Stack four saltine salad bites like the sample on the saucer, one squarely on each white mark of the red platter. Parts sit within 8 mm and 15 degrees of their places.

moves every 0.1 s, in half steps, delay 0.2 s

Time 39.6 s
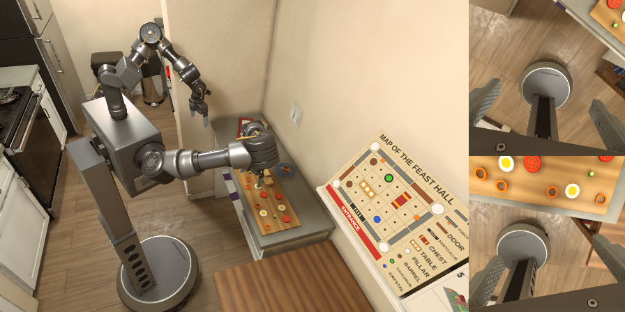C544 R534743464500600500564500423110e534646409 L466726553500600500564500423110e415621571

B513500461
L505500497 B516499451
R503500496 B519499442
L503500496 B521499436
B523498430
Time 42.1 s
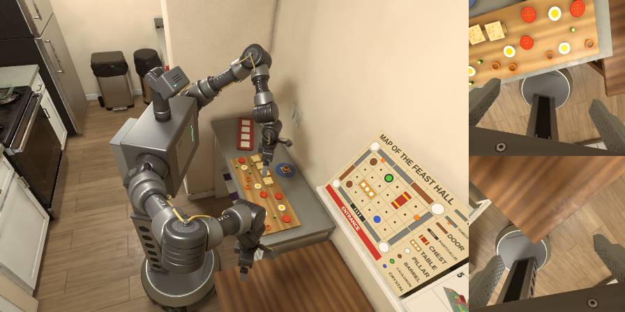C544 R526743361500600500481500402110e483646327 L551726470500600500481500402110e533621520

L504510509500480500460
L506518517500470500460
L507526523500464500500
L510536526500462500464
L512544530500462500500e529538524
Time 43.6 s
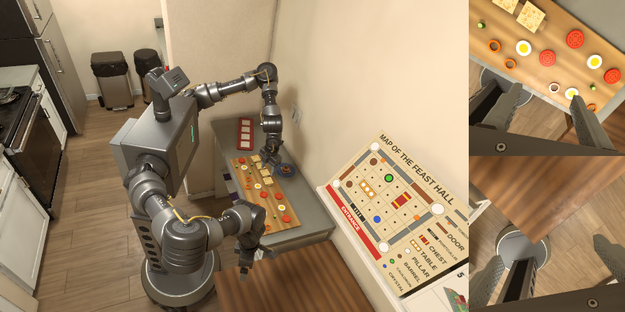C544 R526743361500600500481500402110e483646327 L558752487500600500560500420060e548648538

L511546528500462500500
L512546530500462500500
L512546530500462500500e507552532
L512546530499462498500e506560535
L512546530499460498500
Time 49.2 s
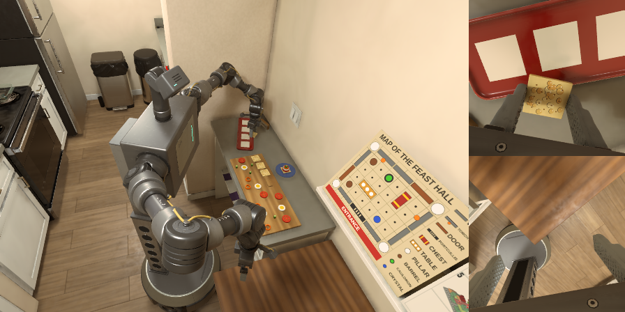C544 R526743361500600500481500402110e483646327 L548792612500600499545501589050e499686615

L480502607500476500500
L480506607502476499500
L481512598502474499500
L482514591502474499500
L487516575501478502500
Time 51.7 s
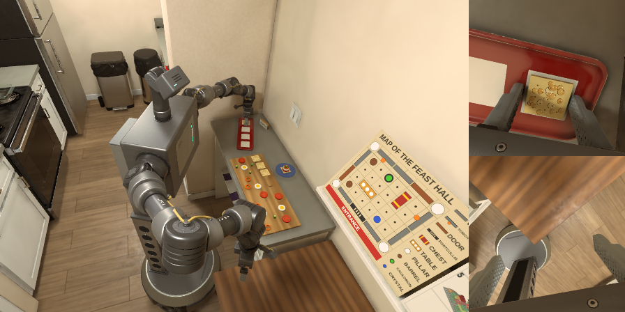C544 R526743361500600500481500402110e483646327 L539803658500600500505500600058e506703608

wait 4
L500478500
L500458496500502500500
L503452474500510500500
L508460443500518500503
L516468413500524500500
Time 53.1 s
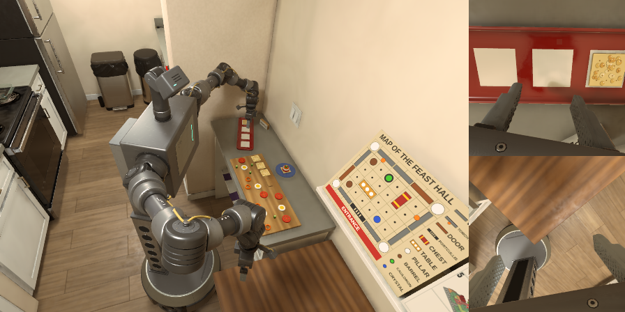C544 R526743361500600500481500402110e483646327 L544791632500600500529499596061e495687617

L521500386498528501500
L522500385500528500500e537496484
L522500385500528500500
L523500387498528501500
L521500388498528501500
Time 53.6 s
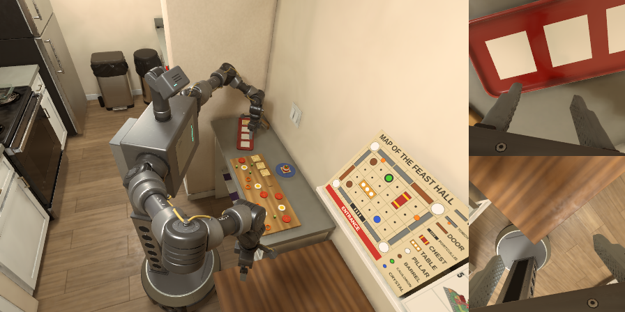C544 R526743361500600500481500402110e483646327 L549792606500600500550499587061e500686615

L521500386500528500500
L521500388500528500500
L521500386498528501500e571504448
L521500388498528501500
L523498387500528500500
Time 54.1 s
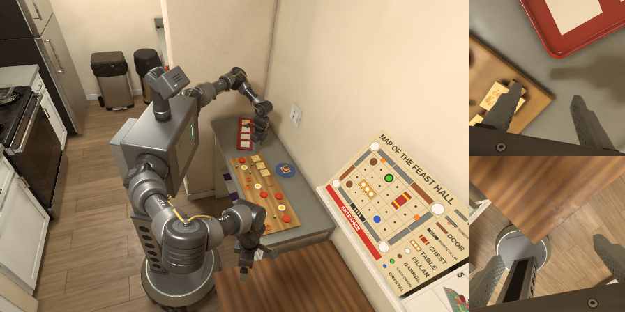C544 R526743361500600500481500402110e483646327 L555792576500600501570499571061e515688606

L522500385500528500500
L521500388500528500500
L519500396500528500500
L518498403500528500500e555498425
L516500422498524501500
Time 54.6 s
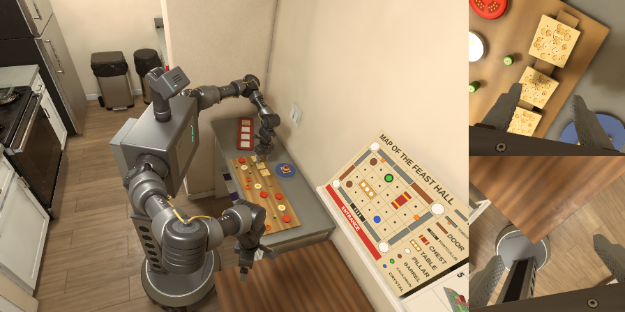C544 R526743361500600500481500402110e483646327 L561792543500600501588500548061e533689589

L513500443498520501500
L506500471500512500500
hold
hold
L498500501
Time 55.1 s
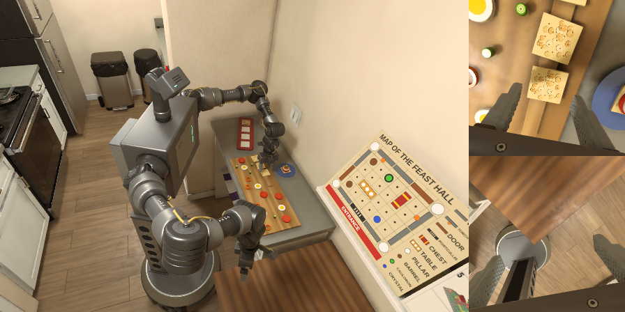C544 R526743361500600500481500402110e483646327 L564792528500600500595500533061e542690574

L500502500
L500518500
L499534503
L499536503
L501528502499498498497
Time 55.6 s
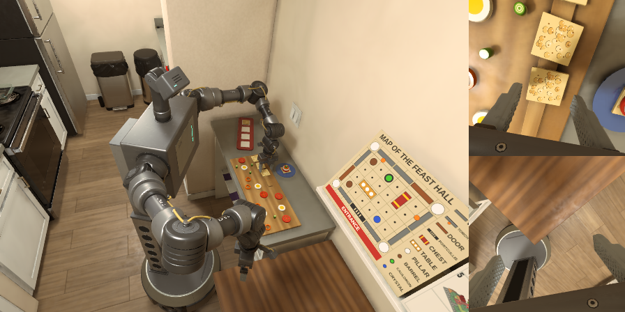C544 R526743361500600500481500402110e483646327 L564794528500600500594500533061e542690574

L498518501499498498496
L498508501500500500500
L499502498500500500497
hold
L500500500500500500497
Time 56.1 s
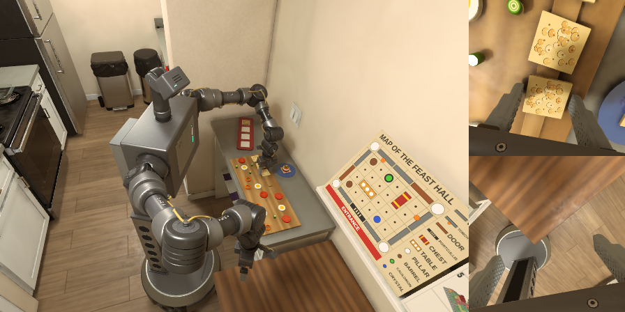C544 R526743361500600500481500402110e483646327 L564799528500600500594500533054e542695573

hold
L501500502500500500497
hold
hold
hold
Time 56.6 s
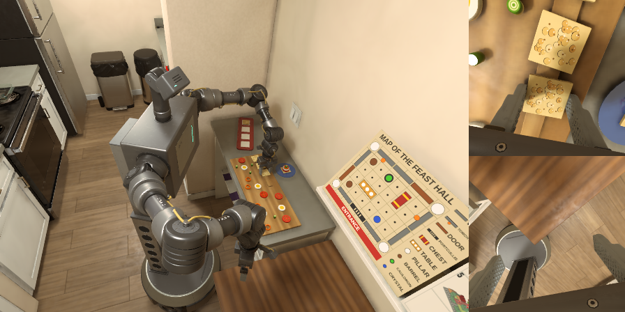C544 R526743361500600500481500402110e483646327 L564800528500600500594500534050e542695573

L500486500
L497472504500500500496
L492468526500490500509
L487472551500480500500
L481480580498474501500
L476486598500472500500
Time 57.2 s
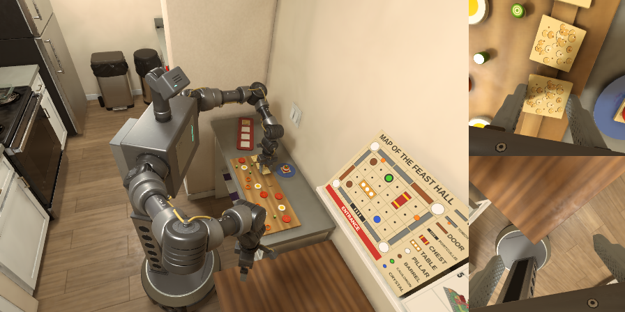C544 R526743361500600500481500402110e483646327 L563795530500600500593500536050e541692576

L473494606500470500500
L473498606500468500500
L475500605501468502500e435486567
L477500604501470502500
L476500603500470500500
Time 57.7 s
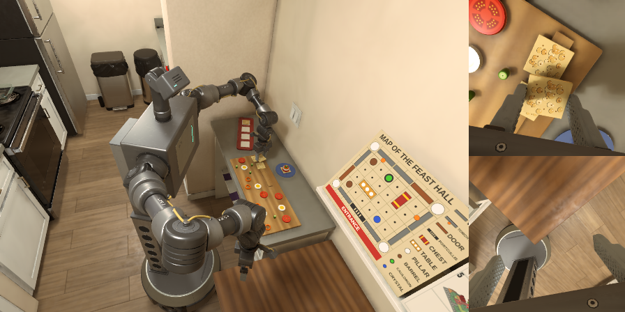C544 R526743361500600500481500402110e483646327 L558792552500600500583500556050e527689595

L474500603502470499500
L473500606502470499500
L475500605500470500500
L475500605500468500500
L475500605500468500500
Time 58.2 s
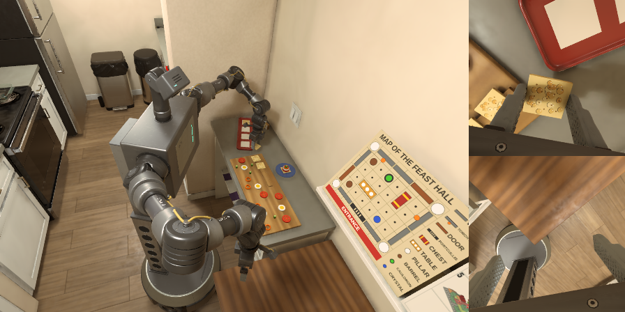C544 R526743361500600500481500402110e483646327 L551792582500600500562500579050e510687609

L475500605500470500500
L474500603500470500500
L474502603502470499500
L474504603502470499500
L476510598502470499500
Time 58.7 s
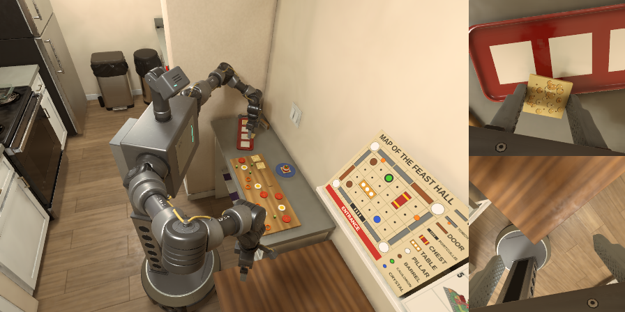C544 R526743361500600500481500402110e483646327 L545792607500600499540501592050e496686616

L479514590500470500500
L484516572500472500500
L489516552500478500500
L493510528502488499500
hold
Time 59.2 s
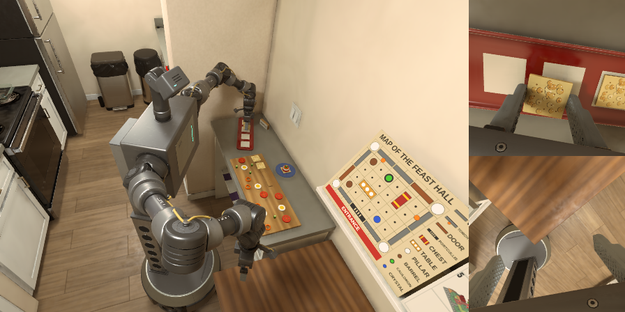C544 R526743361500600500481500402110e483646327 L539795634500600499511501599050e492687618

hold
hold
L500516500
L500530500
L500532500
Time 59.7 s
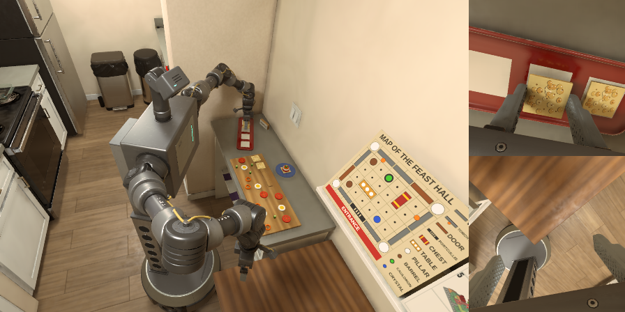C544 R526743361500600500481500402110e483646327 L538796637501600500505500600050e492688618

L502524499
L500514500
L499506498500500500510
L499500498500500500508
hold
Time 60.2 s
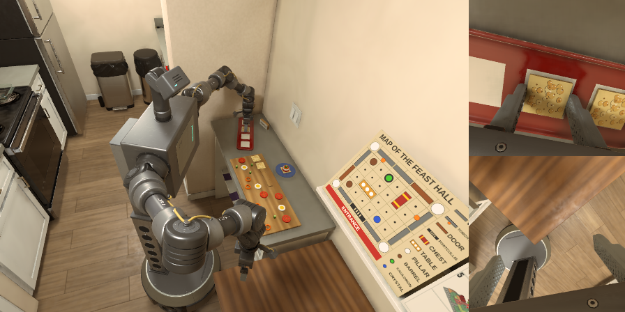C544 R526743361500600500481500402110e483646327 L538803638500600500505500600050e496691616

hold
hold
hold
hold
hold
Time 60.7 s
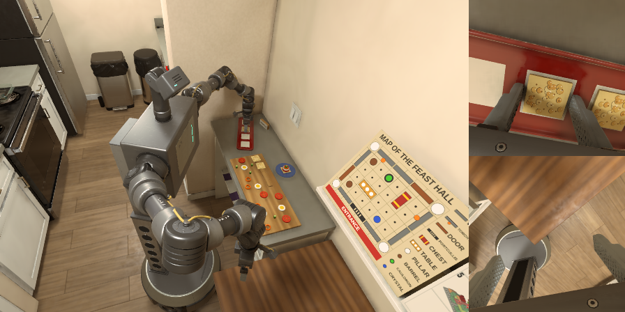C544 R526743361500600500481500402110e483646327 L538803637500600500505500600058e496691616

L500480500
L500460496
L506452475500512500500
L510458451500524500503
L516468423500532500500
L519478406499536503500
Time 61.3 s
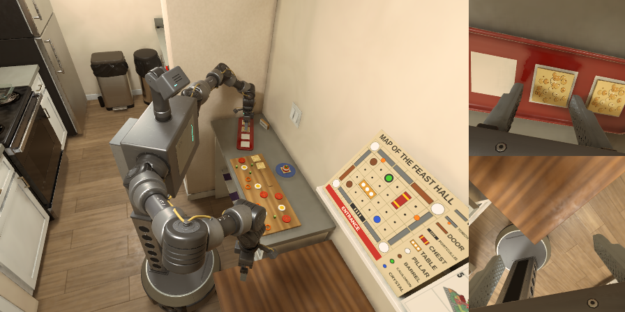C544 R526743361500600500481500402110e483646327 L539795634501600500511500599058e492688618

L522488398499536503500e518492496
L524496397500536500500e529494491
L524500397500536500500
L519502397498538501500
L519500397498538501500
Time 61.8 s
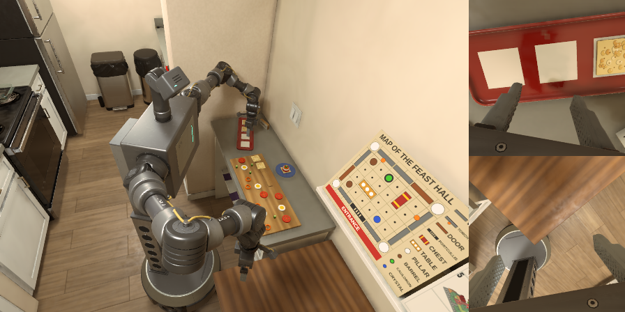C544 R526743361500600500481500402110e483646327 L543791612500600500539500592061e494686617

L520500399500536500500
L522500398500536500500
L522500398500536500500
L522500398498538501500
L522500398498538501500e570502451
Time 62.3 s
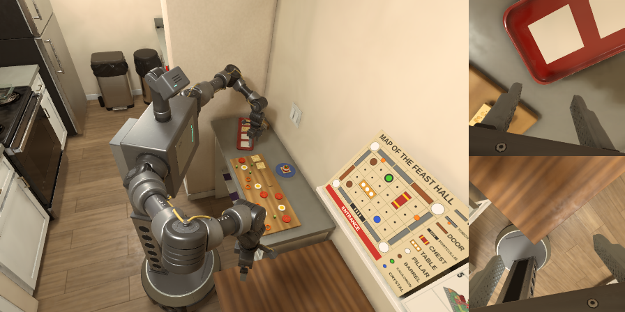C544 R526743361500600500481500402110e483646327 L549791585500600500567500574061e506687611

L520500399500536500500
L522498398500536500500
L518500405500536500500
L518500414500536500500
L515500430500532500500
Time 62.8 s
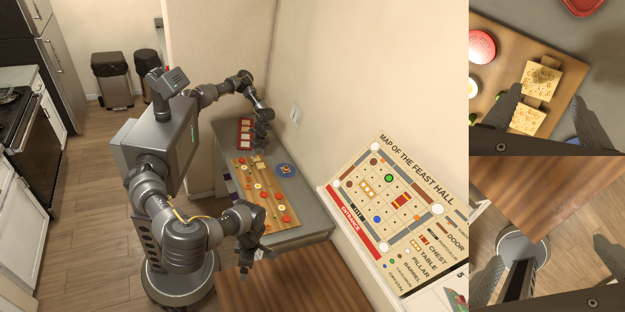C544 R526743361500600500481500402110e483646327 L555791556500600500589500545061e524688598

L512498450498526501500
L505500473498516501500
hold
hold
hold
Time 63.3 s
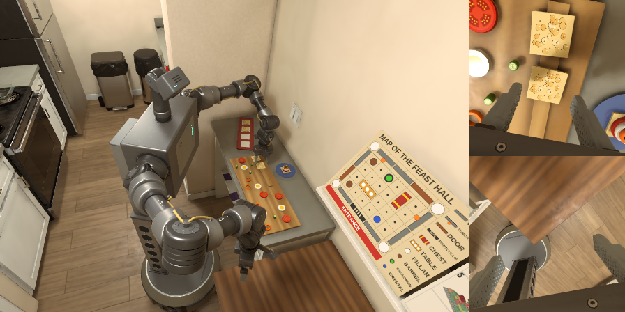C544 R526743361500600500481500402110e483646327 L558792542500600500597500523061e534689587

L499518503
L500534500
L500538500
L500528500499498498497
L498518501499500498496
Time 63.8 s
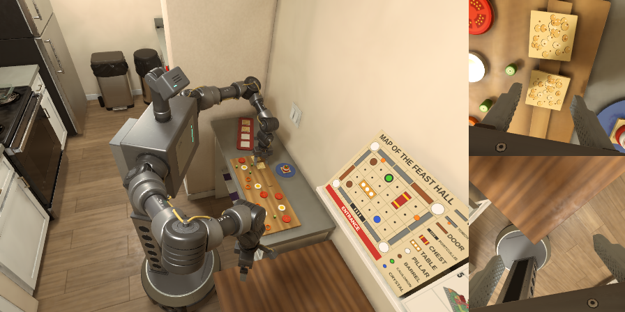C544 R526743361500600500481500402110e483646327 L558795543499600500597501523061e534691587

L500508500
L500502500500500500497
hold
L500500500500500500497
hold
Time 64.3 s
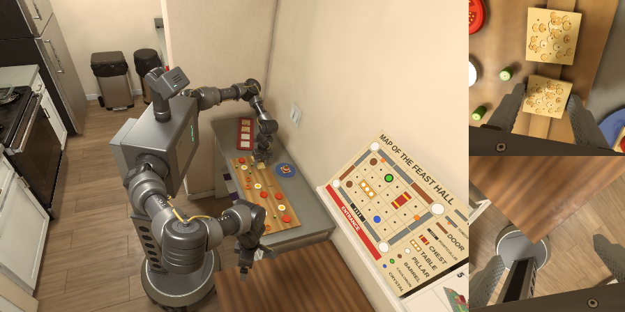C544 R526743361500600500481500402110e482646327 L558799543500600500597500524054e534694586

L500500500500500500497
hold
hold
L500486500
L497472504500498500500
L494468520500488500496e489472519
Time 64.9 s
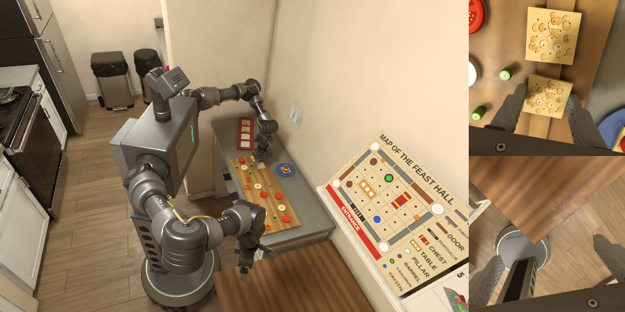C544 R526743361500600500481500402110e483646327 L558799543500600500597500524050e534694586

L488472539500476500509e477476531
L482480560500468500500
L478486575500464500500
L476494580501464502500
L476498580501464502500
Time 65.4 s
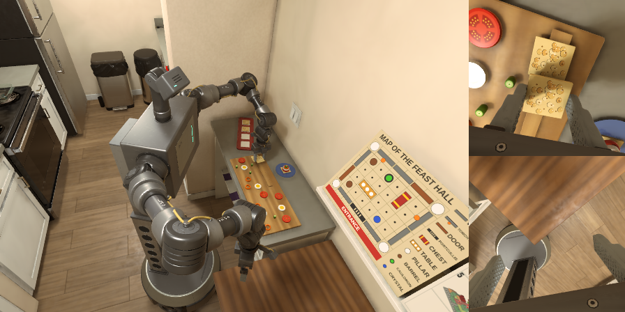C544 R526743361500600500481500402110e483646327 L556793550500600500593500538050e529689593

L476500580500464500500
L476500580502464499500
L476500578502464499500
L477500577500462500500
L478500579500462500500
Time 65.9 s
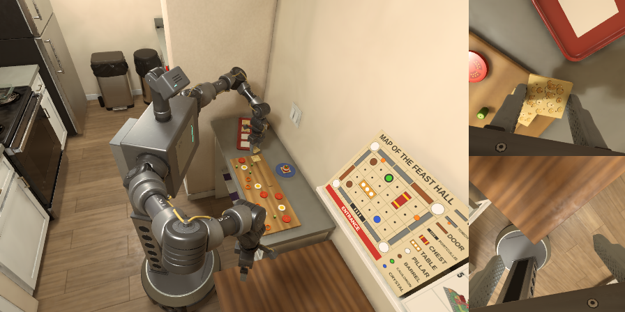C544 R526743361500600500481500402110e483646327 L550792571500600500575500566050e514688606

L478500579500464500500
L477500577500464500500
L476500578500464500500
L476502580502464499500
L477504577502464499500
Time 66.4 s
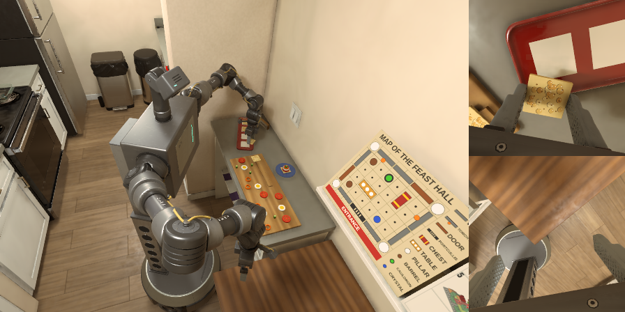C544 R526743361500600500481500402110e483646327 L543792594500600500546500589050e500687614

L478510575500464500500
L481514567500464500500
L484516554500468500500
L488516539500474500500
L493510523500484500500
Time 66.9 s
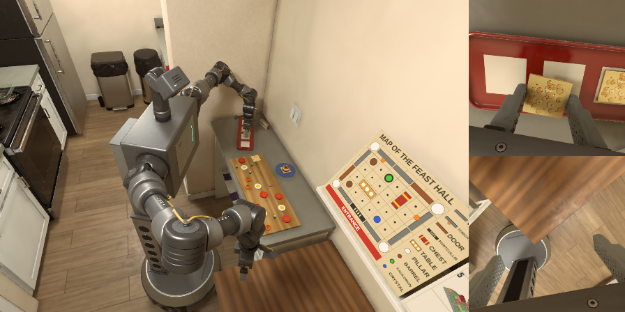C544 R526743361500600500481500402110e483646327 L538794611500600500518500598050e491686618

hold
hold
hold
hold
L502516499
